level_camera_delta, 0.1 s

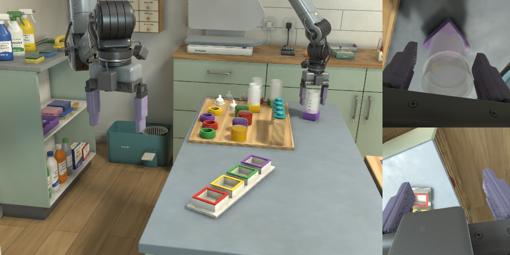R -146 323 902, 0 100 0, -95 0 32, 94. L 494 533 1769, 0 100 1, 99 0 11, 74. Base. Camera 605, 1 35 94, 100 -2 0

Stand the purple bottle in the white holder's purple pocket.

R500500500 L501500500500500500468 B500500500
